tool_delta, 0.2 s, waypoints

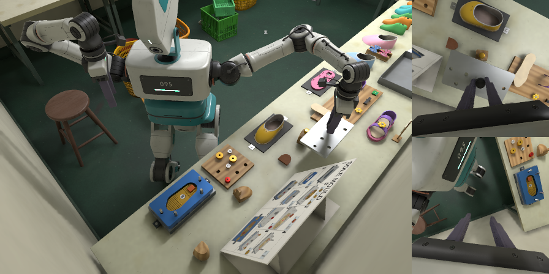R -347 645 713, 0 100 0, 24 0 -97, 57. L 449 818 702, 1 100 0, 26 0 96, 27. Base. Camera 954, -3 77 63, 100 4 0

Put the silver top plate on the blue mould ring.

R500499500500500500500 L550504496500501497473 B500500500
